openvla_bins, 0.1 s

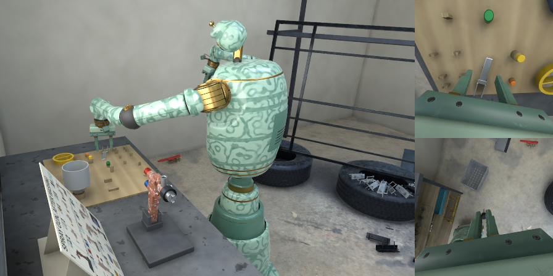R -13 -320 1938, -34 79 50, 48 -31 82, 11. L -494 47 1565, -6 90 44, -97 6 -25, 52. Base. Camera 708, 4 -93 -37

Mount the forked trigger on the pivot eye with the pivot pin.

128 128 128 128 128 128 0 127 131 129 128 130 129 78 128 128 128
